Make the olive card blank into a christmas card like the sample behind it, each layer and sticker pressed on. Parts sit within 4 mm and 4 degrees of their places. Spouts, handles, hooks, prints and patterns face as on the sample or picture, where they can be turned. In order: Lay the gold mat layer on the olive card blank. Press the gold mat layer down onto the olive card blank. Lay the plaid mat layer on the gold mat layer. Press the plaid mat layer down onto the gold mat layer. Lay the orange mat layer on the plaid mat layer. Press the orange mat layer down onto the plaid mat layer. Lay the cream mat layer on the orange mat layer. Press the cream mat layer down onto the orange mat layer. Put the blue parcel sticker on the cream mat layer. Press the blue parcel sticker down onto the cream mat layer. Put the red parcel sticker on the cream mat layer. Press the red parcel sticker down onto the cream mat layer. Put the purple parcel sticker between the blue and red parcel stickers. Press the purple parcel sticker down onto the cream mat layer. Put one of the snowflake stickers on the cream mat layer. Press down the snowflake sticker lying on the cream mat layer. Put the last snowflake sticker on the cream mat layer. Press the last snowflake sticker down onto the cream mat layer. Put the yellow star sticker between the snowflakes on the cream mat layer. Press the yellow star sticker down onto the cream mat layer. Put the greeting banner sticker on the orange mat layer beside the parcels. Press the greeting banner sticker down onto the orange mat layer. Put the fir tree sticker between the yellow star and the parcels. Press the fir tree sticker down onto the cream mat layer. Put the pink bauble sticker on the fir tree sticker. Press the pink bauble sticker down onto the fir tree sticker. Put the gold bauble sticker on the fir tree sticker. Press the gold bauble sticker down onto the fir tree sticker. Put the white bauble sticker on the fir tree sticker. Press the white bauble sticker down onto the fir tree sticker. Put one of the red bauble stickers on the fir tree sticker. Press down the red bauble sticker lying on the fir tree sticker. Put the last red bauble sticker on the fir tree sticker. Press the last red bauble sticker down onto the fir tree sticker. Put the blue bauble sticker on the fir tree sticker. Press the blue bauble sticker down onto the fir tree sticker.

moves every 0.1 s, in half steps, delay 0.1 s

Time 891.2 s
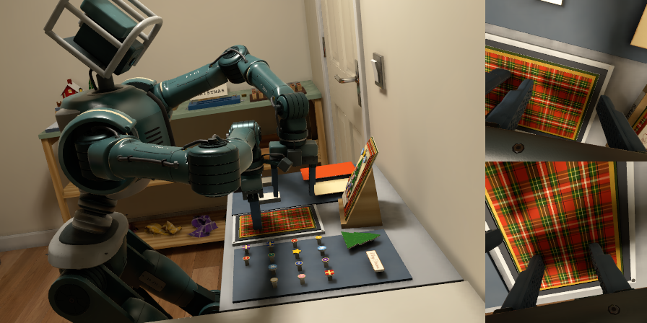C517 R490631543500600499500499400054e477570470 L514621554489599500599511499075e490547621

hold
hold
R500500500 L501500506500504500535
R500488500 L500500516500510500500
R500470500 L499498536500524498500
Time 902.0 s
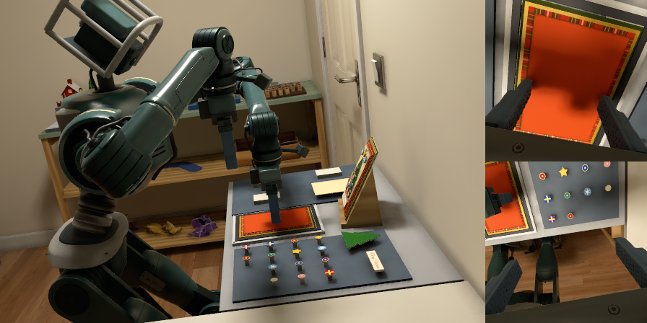C517 R483575500500600500505500400110e443555445 L501625544500600500500500400087e491552618

L528492581
L540492595
L555492597e498492583
L566492591e494494572
L576492580
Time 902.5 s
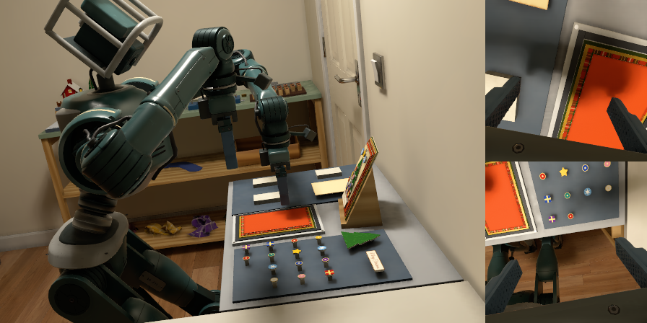C517 R483575500500600500505500400110e443555445 L511623566500600500500500400102e491550639

L585492570
L591492555
L589492541
L566496523
L538498511
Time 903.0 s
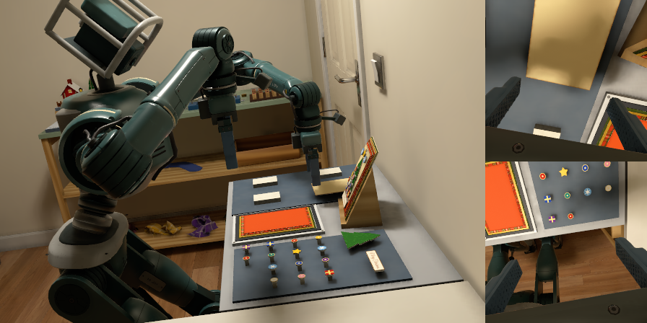C517 R483575500500600500505500400110e443555445 L533620582499600500500500400102e492554643

L514498502
hold
L502500500
hold
hold
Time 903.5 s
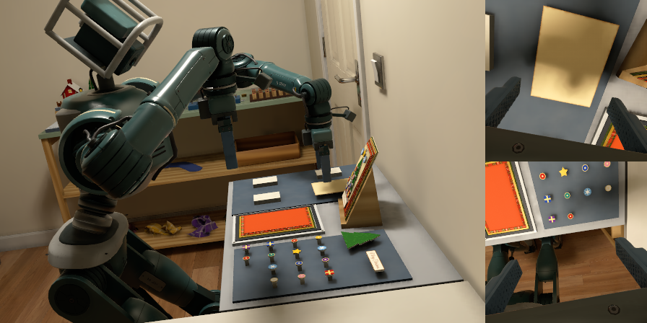C517 R483575500500600500505500400110e443555445 L537620582500600500500500400102e492554642

L498510500
L498520500
L500538500
L500548500
L500540500
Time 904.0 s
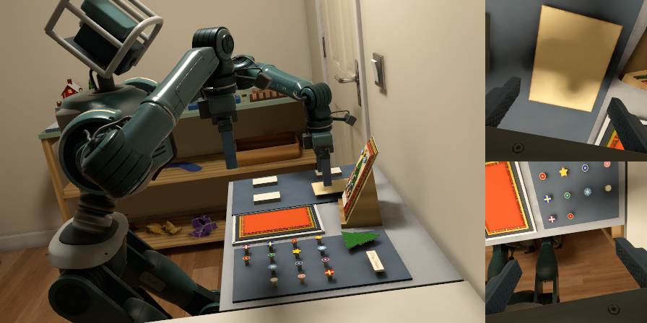C517 R483575500500600500505500400110e443555445 L536625582500600500500500400102e493558641

L500522500
hold
hold
hold
L500500500500500500482
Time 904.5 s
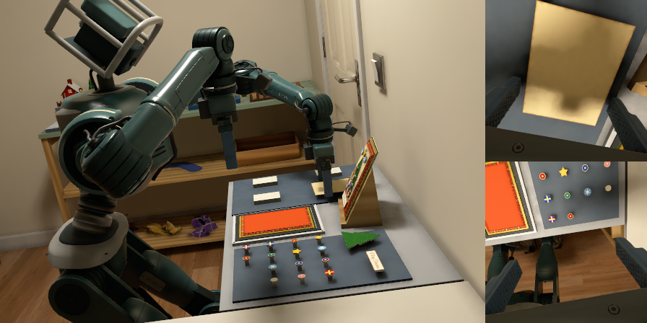C517 R483575500500600500505500400110e443555445 L537630582500600500500500400102e493560641

hold
hold
hold
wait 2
L500496500
L500488500
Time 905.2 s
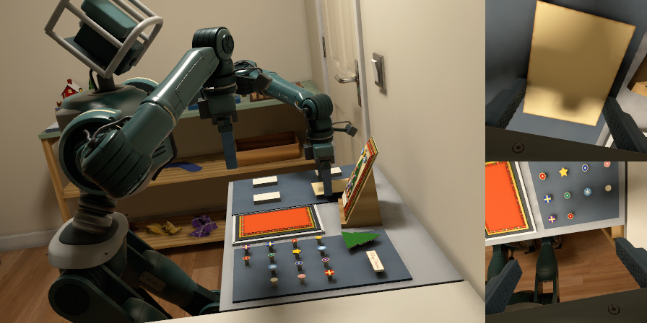C517 R483575500500600500505500400110e443555445 L537630582500600500500500400089e493559641

L494480501
L484476502
L460480500e493474519
L429490496e488468530
L405496486
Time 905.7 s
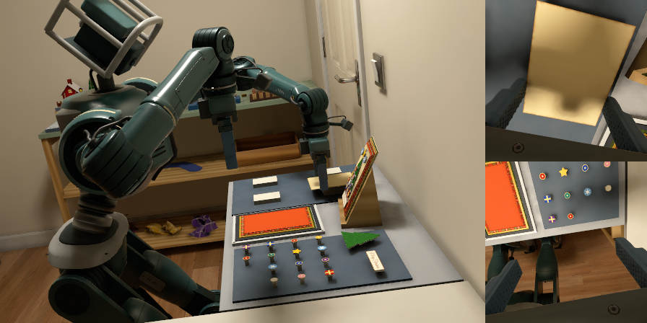C517 R483576500500600500505500400110e443555445 L531625582500600500500500400089e491554645

L399500471
L405500445
L420500425
L438500410
L455500402
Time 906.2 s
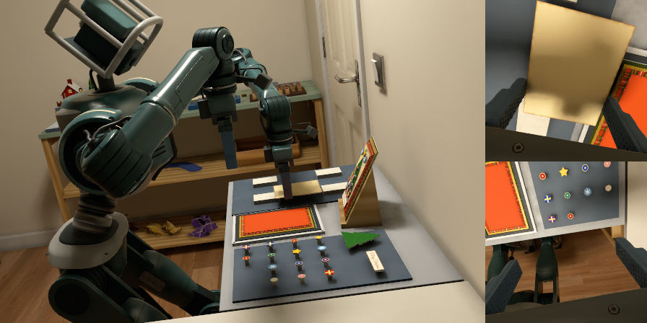C517 R483575500500600500505500400110e443555445 L508625570500600501500501400089e492551638

L471500415
L485500442
L495500468
hold
hold
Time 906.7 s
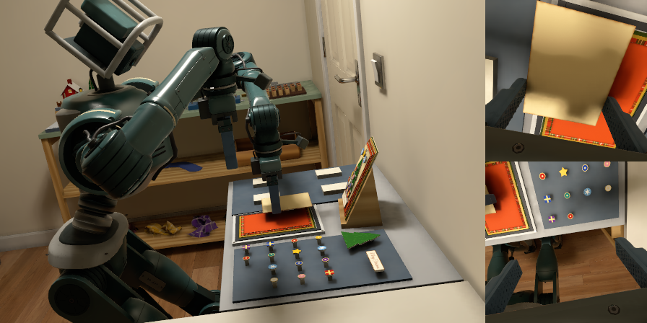C517 R483575500500600500505500400110e443555445 L502625553500600501500501400089e492552625

hold
hold
L500500500
L497500496
L494502489
L488506473e496496474
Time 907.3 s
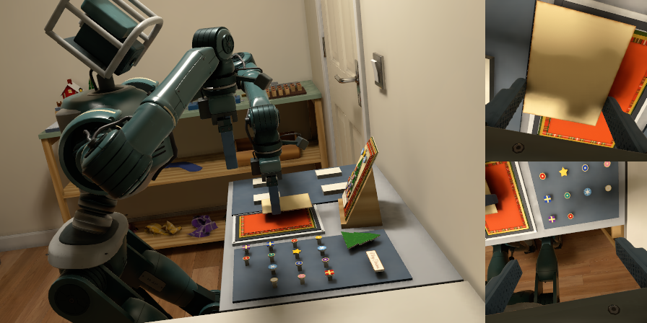C517 R483575500500600500505500400110e443555445 L502625553500600500500500400089e492552625

L479512457
L479512455
L483512464
L491510481
L497514492
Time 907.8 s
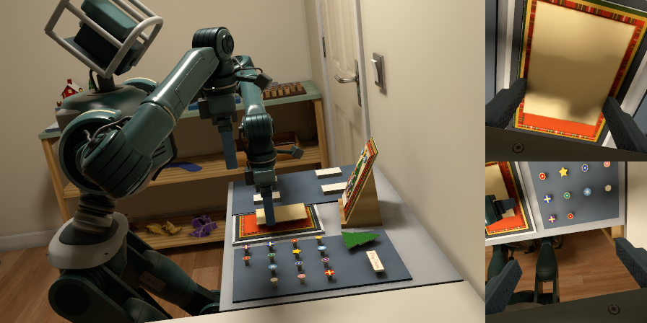C517 R483575500500600500505500400110e443555445 L497628544500600501500501400089e491553616

L500512498
L500508500
L500502500500502500510
L500500500500502500506
hold
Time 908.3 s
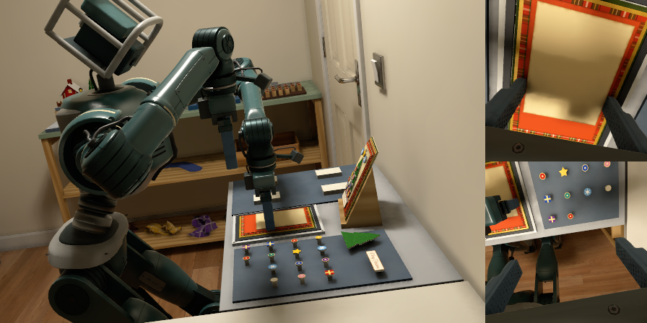C517 R483575500500600500505500400110e443555445 L497630543500600500499500400095e491555615

hold
L500496500
L500492502
L500490502
L500494500
hold
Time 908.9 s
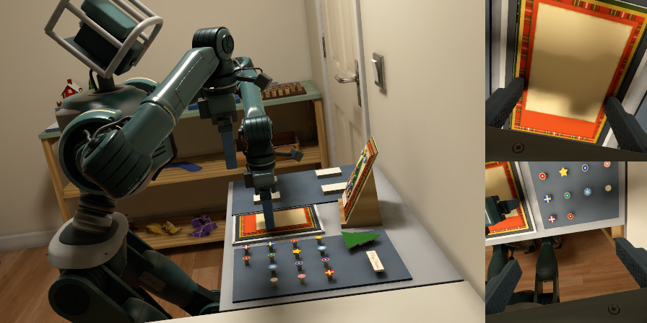C517 R483575500500600500505500400110e443555445 L497628544500600500499500400095e491554616

hold
L500500500500500500471
hold
hold
hold
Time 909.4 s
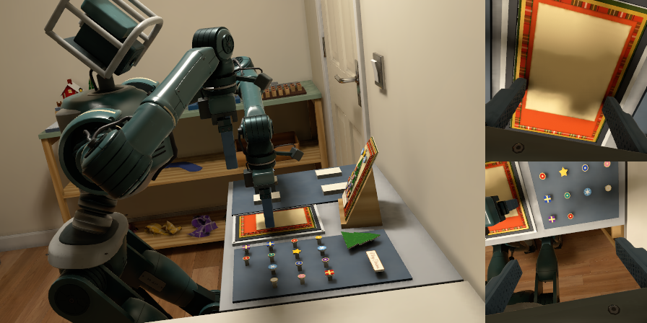C517 R483575500500600500505500400110e443555445 L497628543500600500499500400086e491554615

hold
hold
L500502500
L500506500
L500512500
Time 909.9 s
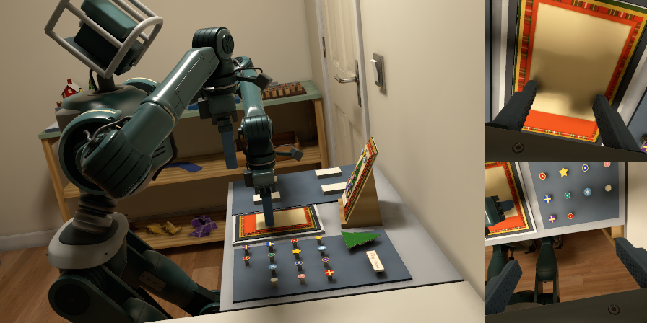C517 R483575500500600500505500400110e443555445 L497629543500600500499500400066e491554615

L500514500
L500510500
L500510500
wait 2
R502510502500500500460 L500502500
R507526505500500500460 L500492500
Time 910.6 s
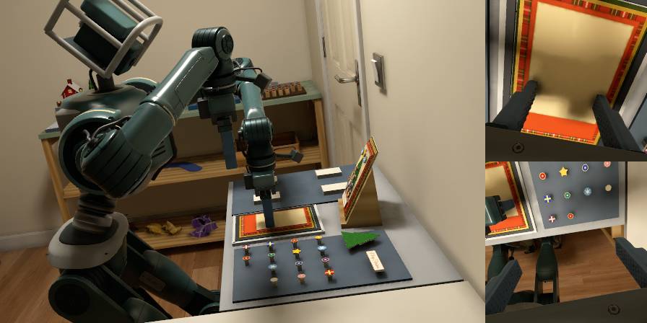C517 R483576500500600500505500400109e443555445 L497630543500600500499500400066e491555615

R516554512500502500460 L500478502
R523580519500504500460 L501464506500500500540
R526598522500504500460 L502466528500500500540
R528606524500504500460e515520504 L500470555500500500540
R528606526500502500460 L502470581500498500534
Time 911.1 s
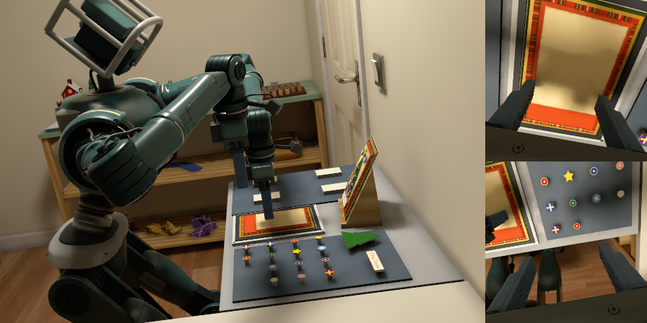C517 R488594504500600500503500400064e445561446 L498623547500600500499500400080e491550622

R528604524500502500468 L501468599
R528602522502504500500 L502466607
R525592521 L502464609e480472608
R518564515500502498500 L502464609e471474607
R509536509 L502466609e465480606
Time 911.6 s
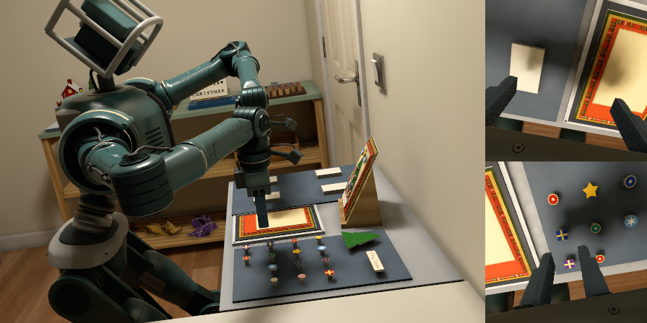C517 R495620510499600500500500400028e452567448 L498615573501600500500500400110e487543649

R505514503 L502466609e461490603
L501466605e454494598
L501470589e455496581
L500478567e464500560
L502488538e480500531
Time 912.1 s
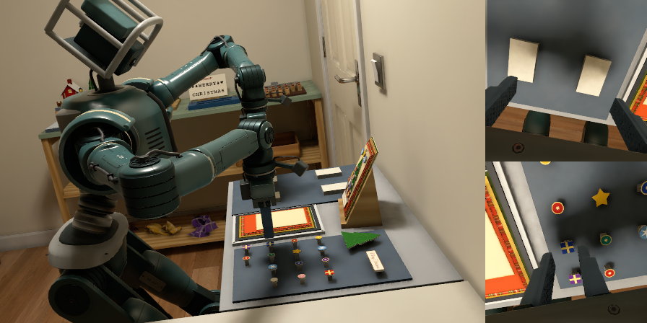C517 R496623511500600500500500400028e453568449 L498606599500600500500500400110e477542672

hold
L500500502
L500500500500500500500
hold
hold
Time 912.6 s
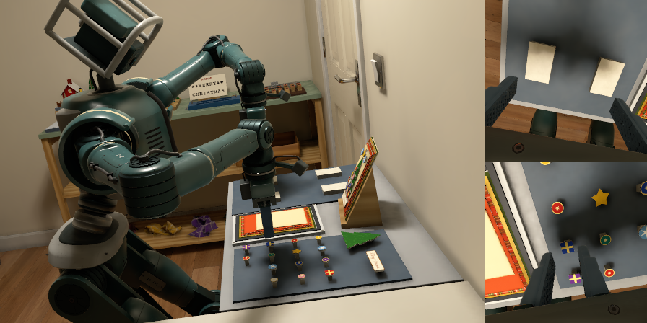C517 R496623510500600500500500400028e453568448 L498605602500600500499500400110e476542674

R500508500
R500518500
R498530498500502500500
R498534498
R500524498
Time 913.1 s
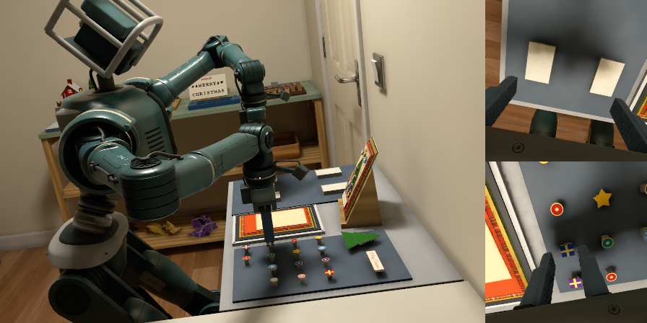C517 R496627510500600500499500400028e452569448 L498605602500600500499500400110e476542674

R500512498
hold
R500500500
R500498500500500500482
hold
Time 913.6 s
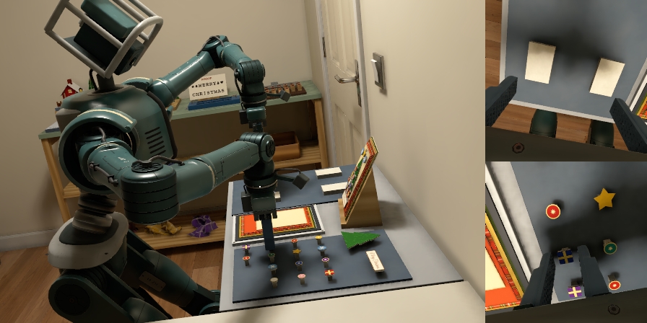C517 R496630510500600500499500400028e452570448 L498605602500600500499500400110e476542674

R500500500
hold
R500500500
R500494500
R500486502
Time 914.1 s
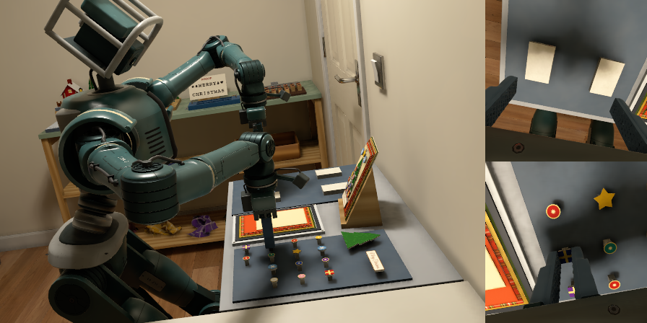C517 R496629510500600500499500400015e452570448 L498605602500600500499500400110e476542674

R499480510
R498480525
R494486557
R491494586e565490543
R487500605500500502500
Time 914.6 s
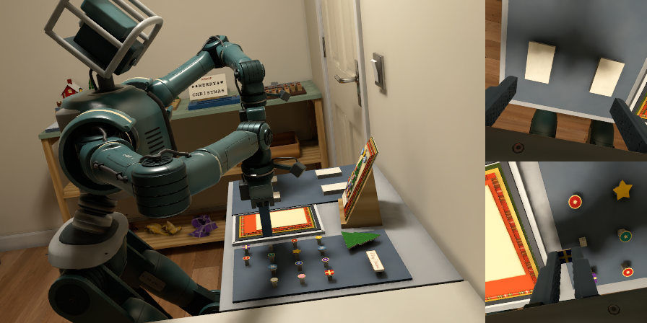C517 R495625518501600500499500400015e457569451 L498605602500600500499500400110e476542674

R488500611
R488500611
R489500601
R493500574
R497500545
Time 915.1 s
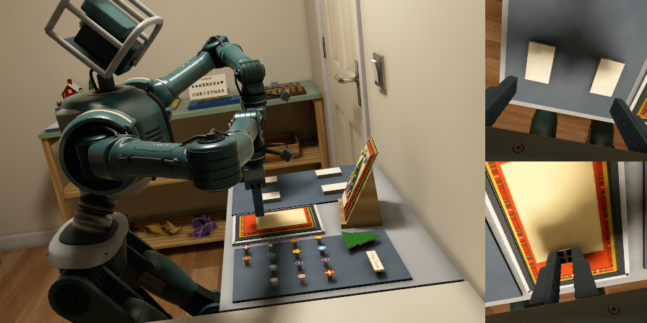C517 R492625547500600500499500400015e479568473 L498605602500600500499500400110e476542674

R499500520
hold
hold
R500500500500498500500
hold
hold
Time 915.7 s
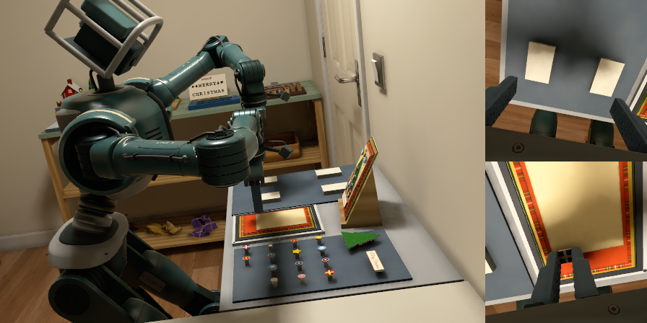C517 R492625550500600500500500400015e481568475 L498605602500600500499500400110e476542674

R500506500
R500512500
R500518500
R498522500500502500500
R498516500
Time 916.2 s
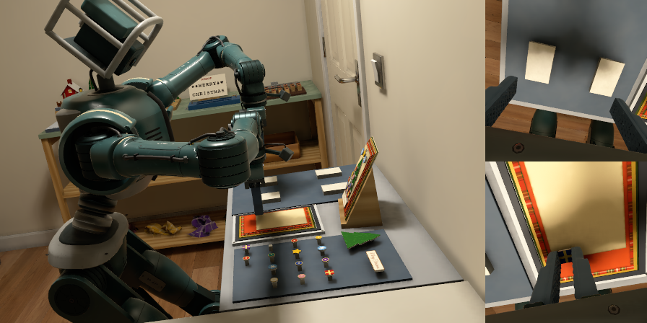C517 R492627550500600500500500400015e481569475 L498605602500600500499500400110e476542674

R500508500500500500510
R500502500500500500506
hold
R500500500
R500498500
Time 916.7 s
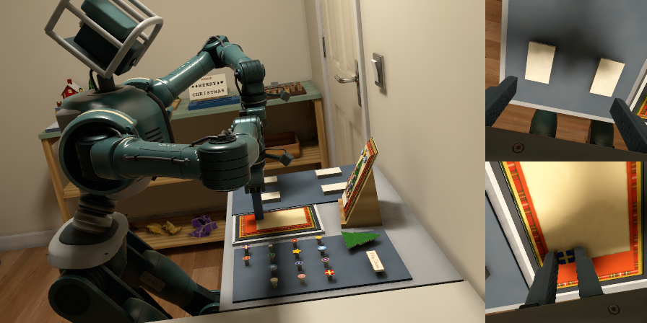C517 R492630550500600500499500400021e481571475 L498605602500600500499500400110e476542674

R500492500
R500486500
hold
R502496498
hold
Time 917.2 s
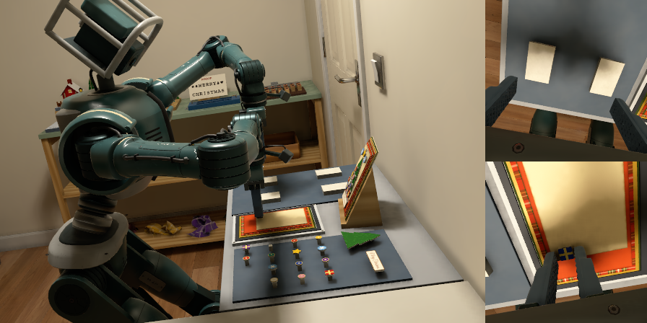C517 R492628550500600500499500400021e481570475 L498605602500600500499500400110e476542674

R500498500500500500486
hold
hold
hold
R500504500
